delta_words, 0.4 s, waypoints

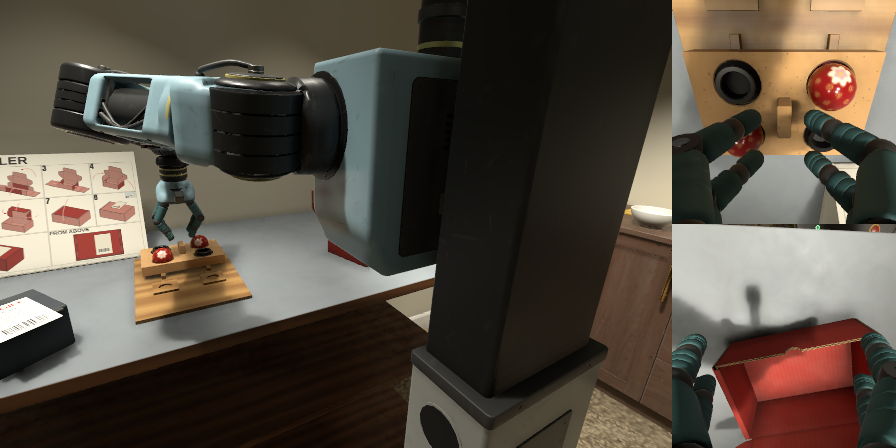R 189 230 893, 0 100 0, -84 0 -54, 112, tips 19 -66 131, 19 66 131, -19 66 131, -19 -66 131. L -380 289 818, -4 100 7, -88 0 -48, 31, tips 19 22 130, 19 -25 130, -19 -24 131, -19 25 131. Base. Camera 385, 1 30 95, 100 -2 0

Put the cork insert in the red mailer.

R right 0 close 1t500500500i500500500m500500500r500500500 L left 1 down 31 away 1 close 11t499495500i500505500m500507501r500495500 B500500500
